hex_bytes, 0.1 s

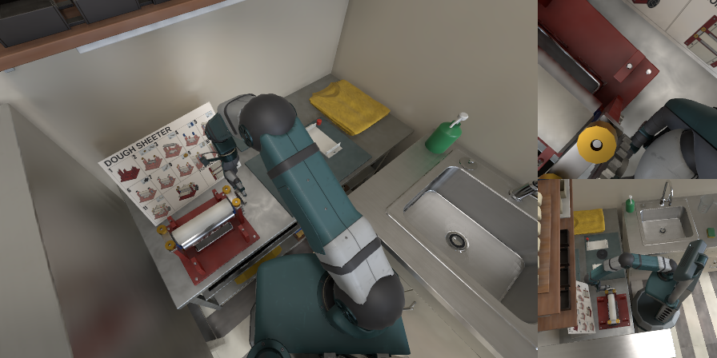R -92 725 392, 53 47 -71, -28 88 37, 11, tips 16 28 124, 16 64 125, 7 45 63. Base. Camera 856, 0 85 53, 100 0 0

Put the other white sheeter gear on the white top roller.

83A7FC80681B7EA808FFF800800800800800800800800800800800800
